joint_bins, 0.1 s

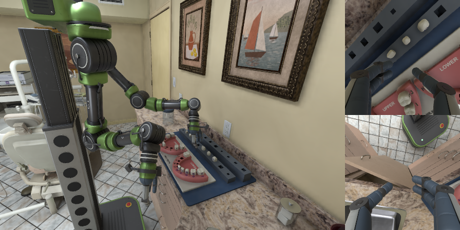R joints 51 -17 133 -37 -97 -123, 204 -478 131, 0 1 -100, 49 87 0, 41, tips 0 -29 146, 12 28 146, -12 28 147. L joints -35 38 57 33 -91 76, 582 -188 106, 25 -4 -97, -71 -69 -15, 40, tips 0 29 145, 12 -29 146, -12 -28 146. Torso joints 721. Base. Camera 108 -921 634, 35 86 -37, 93 -38 1

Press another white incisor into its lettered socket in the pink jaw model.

128 128 128 128 128 128 82 128 128 128 128 128 128 128 128 128 133 130 122 130 124 98 81 128 128 128 128 128 128 128 128 128 128 128 128 128
